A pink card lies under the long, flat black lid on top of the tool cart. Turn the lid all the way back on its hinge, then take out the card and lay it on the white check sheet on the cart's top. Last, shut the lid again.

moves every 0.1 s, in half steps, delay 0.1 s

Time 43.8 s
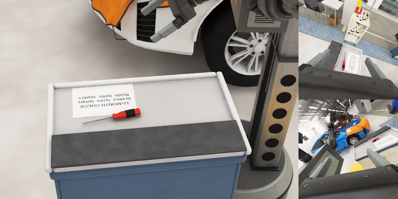C541 R511686685532517407411538477110e523719784 L503688539421561487478491597110e609656517

hold
L499510496494498500500
L492526488486494496493
L487546482478492493500
L481562476472490490496
L480574472470490487500
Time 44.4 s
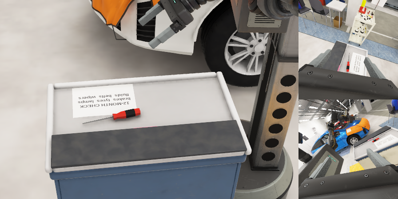C541 R511686685531517407411538477110e523719784 L501695536424561477474503596099e606653518

L479582471468490483491
L478586469470492481500
L476590468473494479500
L476596468479496473500
L475600469484498474500
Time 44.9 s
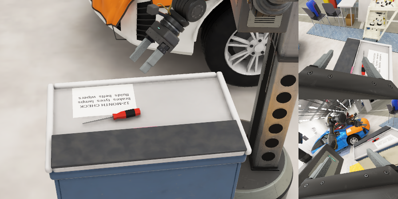C541 R511686685531517407411538477110e523719784 L496717528437564456470532590090e585644525

L475602472491500475500
L476602470497502476500
L477600472504504478500
L477602475510506481500
L480600480515508487500
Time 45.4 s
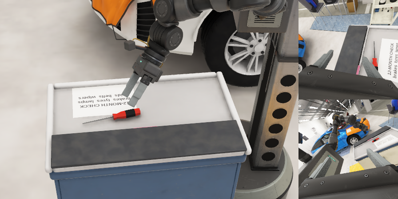C541 R511686685531517407411538477110e523719784 L489743521452575454480541589090e564652526

L481596485517508492500
L485578489519506497500
L489556494516504499500
L494532500
L499512501
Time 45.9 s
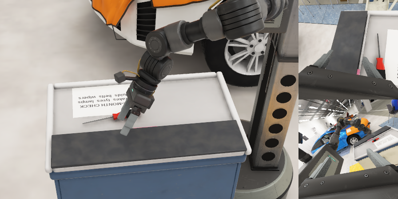C541 R511686685531517407411538477110e523719784 L485764517455583467486530594090e561667519

hold
hold
hold
L500528494513502502500
L500554492522500504500
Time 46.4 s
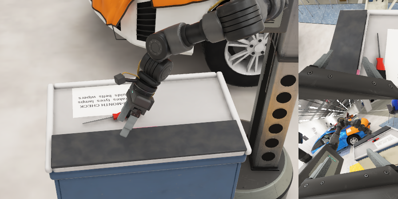C541 R511686685532517407411538477110e523719784 L485764517454583468487529595090e561668519

L503558492521500503500
L502540493514500501500
L501520489
L502510482501500501500
L503508479
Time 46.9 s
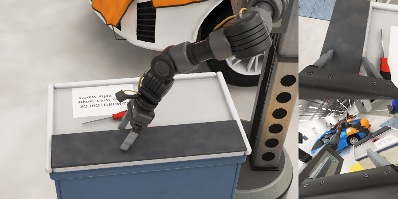C541 R511686685531517407411538477110e523719784 L485774516452586481487515598091e566677514

L502508482
hold
hold
R499500499
L501502489496498498496
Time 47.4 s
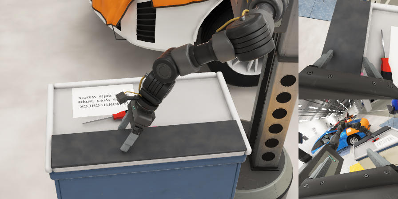C541 R511686686531517407411538477110e523719784 L485774515451585482487514598091e568678513

L502496487
L502486485493498498500
L502476485490498498500
L502470485486498499500
L501468483480498499500
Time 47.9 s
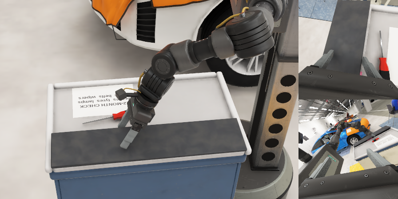C541 R511686686532517407411538477110e523719784 L485771515452586480487516598088e568677513

L502466482476498497500
L501458480470498497500
L503456476466498495500
L504452472461498495500
L505450463458498495500
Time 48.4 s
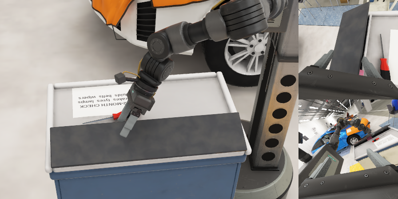C541 R511686686532517407411538477110e523719784 L485760514454581463488535593088e563667518

L507446454458498495500
L508450440461498495500e476470530
L508456431463498495500e485482519
L510472427466498495491
R500500497 L510488427473500497500
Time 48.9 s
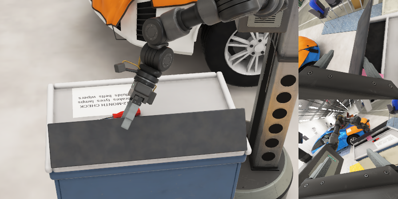C541 R511686685532517407411538477110e523719784 L487748502458567439489563577087e557658526

R500500500 L508504431480500496486
L506518438489500499500
L506526446494500500500
L508526455
L506520465
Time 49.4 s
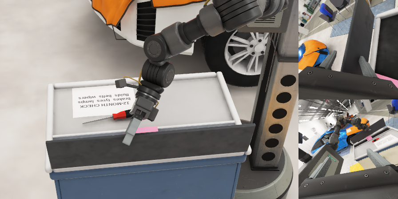C541 R511686685531517407411538477110e523719784 L489751486459560432491572569070e559662523

L504516475
L504510486
L502506493
hold
hold
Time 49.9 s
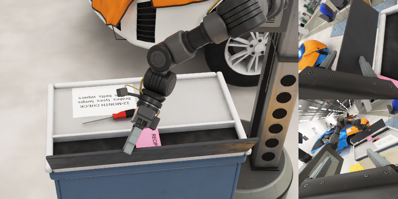C541 R511686686531517407411538477110e523719784 L490753482459560432491572569070e561666520

L500506494
L500504497499498501500
R499500499 L500496503500488506500
L499486511499476511500
L497476521498470515500
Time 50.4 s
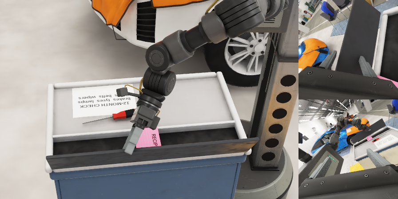C541 R511686685532517407411538477110e523719784 L490753482461559430485571569070e560666520

L501472528499466517505
L505478533500464518500
L508488533500464518510
L511500533502464520500
L515510532505464520504
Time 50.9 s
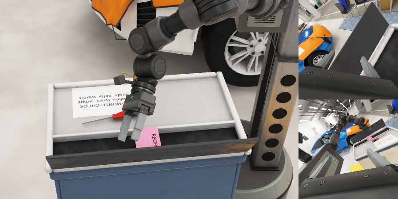C541 R511686685531517407411538477110e523719784 L491748490475554420454567559080e546663530

L517518531505464520500
L518522529505466520505e448506550
L517522528505466520500e453506547
L517522528506466522505
L518524529507466520500e472514525
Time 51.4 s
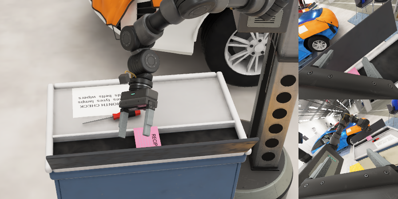C541 R511687685531517407411538477110e523719784 L495753498490554416427554543094e533665542

L518524527509466522506e471506534
L517524528507468523500e476504530
L517524531507468523500
L515524532509468522500
L515524529510470523500
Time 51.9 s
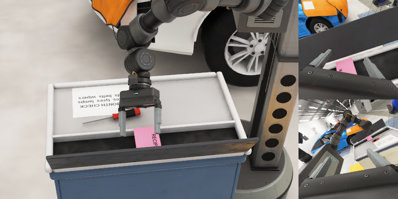C541 R511686685532517407411538477110e523719784 L499759505503559419409535522100e526668548

L515524529509470525500
L517526531510470526500
L514526531510472526500e497500505
L514524531510472526500e498494507
L513522529509474525500e500496503
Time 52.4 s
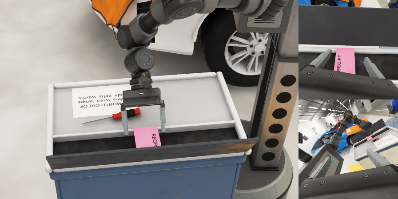C541 R511687685532517407411538477110e523719784 L503766513509566426401512498100e525670548

L512518522507480520500
L508512512505488512500
hold
hold
R500500500 L499500501
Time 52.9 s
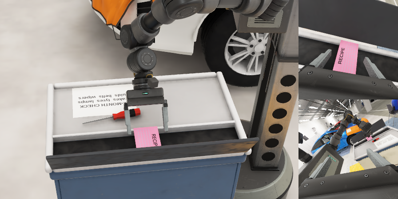C541 R511686685531517407411538477110e523719784 L505769517510571430401500486100e525670548

hold
hold
L502510496
L502520490
L504526486
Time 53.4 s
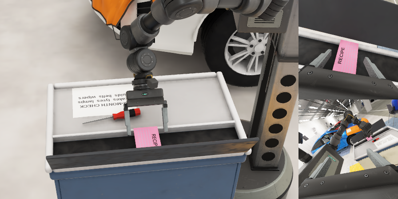C541 R511686685531517407411538477110e523719784 L505770517510571430401500486100e525670548

L502526487
L503526489
L502522490
L502512493
hold
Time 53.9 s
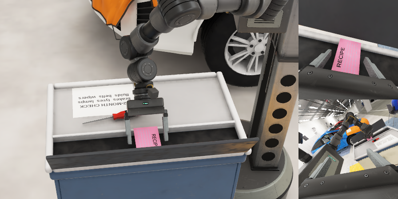C541 R511686685531517407411538477110e523719784 L505777514510571430401500486100e524675547

hold
L501500501500500500470
hold
L500500500
hold
hold
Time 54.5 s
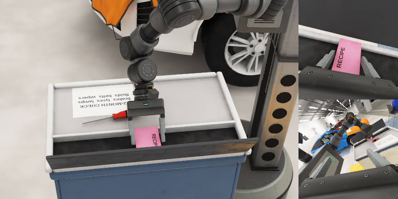C541 R511686685531517407411538477110e523719784 L505777514510571430401500486075e524676547

hold
hold
hold
hold
L500484500
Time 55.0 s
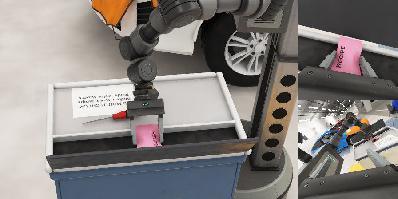C541 R511686685532517407411538477110e523719784 L505777513510571430401500486070e524676547

L499468501500502500500
L491456511500512500500
L483454520500522500500
L480462526500524500500
L480474523500520500500
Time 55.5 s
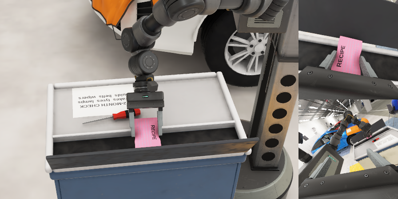C541 R511686685532517407411538477110e523719784 L503769515504571429400500494070e527669547

L488486513500512500500
hold
L500500500
hold
hold
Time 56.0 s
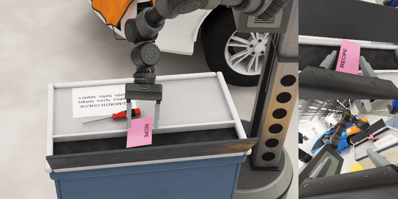C541 R511686685532517407411538477110e523719784 L501765518497571429400500504070e528665548

hold
hold
L489506497503498500530
L481514493503496500500
L483522493503496500500
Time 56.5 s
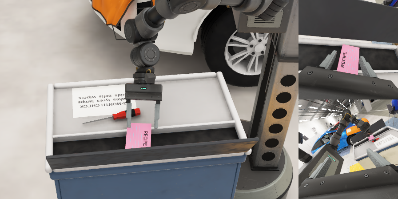C541 R511686685532517407411538477110e523719784 L500766518498571430400500503070e527666548

L492528497
L499534499
L500534500
L501532501
L501528501
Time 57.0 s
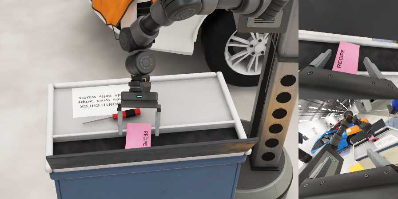C541 R511686685531517407411538477110e523719784 L498773517499572430400500501100e524672548

L500518500
hold
hold
L503498500500500500470
hold
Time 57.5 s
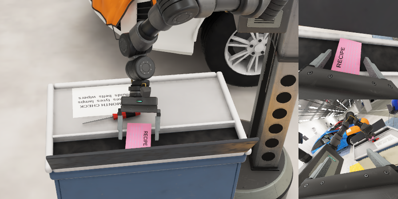C541 R511686685531517407411538477110e523719784 L498777517499572430400500501100e523675549

L500500500
hold
hold
hold
hold
